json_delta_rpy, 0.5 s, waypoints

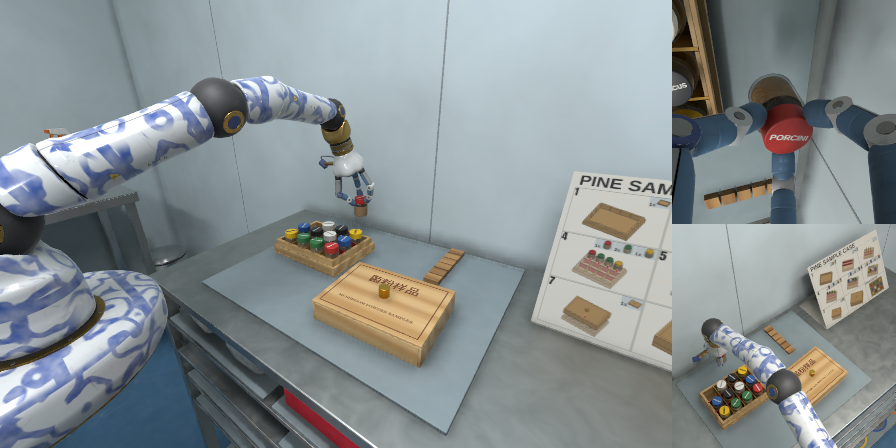R 774 -48 987, 30 -12 -95, 84 -44 32, 31, tips 0 -22 145, 21 11 146, -21 12 146. Base. Camera 73 -574 1282, 69 61 -39, 65 -76 -5

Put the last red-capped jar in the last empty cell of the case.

{"arm": {"position": {"x": -75.5, "y": 99.6, "z": 1.3}, "rotation": {"roll": -0.1, "pitch": 2.1, "yaw": -35.0}, "grip": 0.11, "thumb": {"thumb_x": 0.0, "thumb_y": 8.6, "thumb_z": -3.6}, "index": {"index_x": -14.0, "index_y": -5.0, "index_z": -6.0}, "middle": {"middle_x": 15.1, "middle_y": -5.0, "middle_z": -6.0}}, "base": {"forward": 0.0, "left": 0.1, "turn_left": 0.0}}
